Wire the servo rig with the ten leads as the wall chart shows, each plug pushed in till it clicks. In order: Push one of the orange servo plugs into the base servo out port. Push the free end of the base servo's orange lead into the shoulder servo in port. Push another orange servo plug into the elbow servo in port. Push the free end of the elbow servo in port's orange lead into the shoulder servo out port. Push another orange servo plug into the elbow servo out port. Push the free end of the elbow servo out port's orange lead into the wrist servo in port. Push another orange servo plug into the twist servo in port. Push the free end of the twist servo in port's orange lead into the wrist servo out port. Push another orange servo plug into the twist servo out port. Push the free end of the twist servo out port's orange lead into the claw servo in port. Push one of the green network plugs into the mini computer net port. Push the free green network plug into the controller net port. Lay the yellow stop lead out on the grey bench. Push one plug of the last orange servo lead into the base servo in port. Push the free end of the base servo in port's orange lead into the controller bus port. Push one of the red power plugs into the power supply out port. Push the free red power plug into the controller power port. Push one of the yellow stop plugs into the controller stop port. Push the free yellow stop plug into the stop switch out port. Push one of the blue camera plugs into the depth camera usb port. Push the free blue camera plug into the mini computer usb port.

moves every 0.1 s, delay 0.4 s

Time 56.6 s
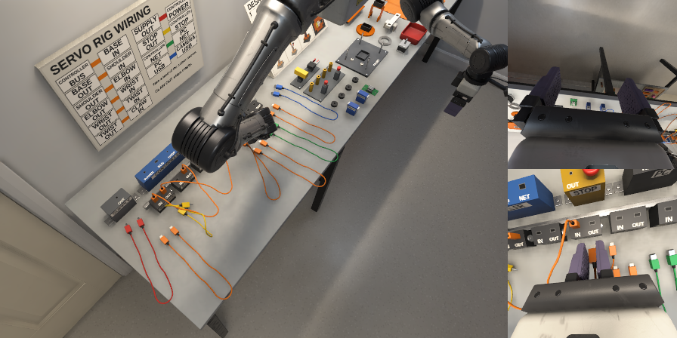C559 R483719416453580537562500579015e476628344 L666706435500600500438500422094e640666512

R479499517489500485500
R480511517488499485500
R484521514488499485500
R489527510489500485500
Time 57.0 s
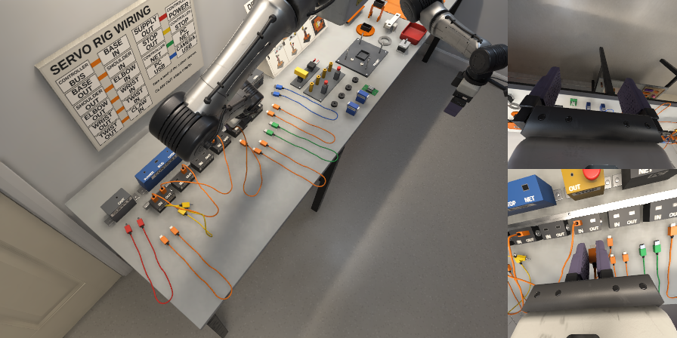C559 R480708419471593522562501578015e467620346 L666706435500600500438500422094e640666512

R495530504489500485500
R498528501489500486500
R500520500490500488500
R500513500492500490500
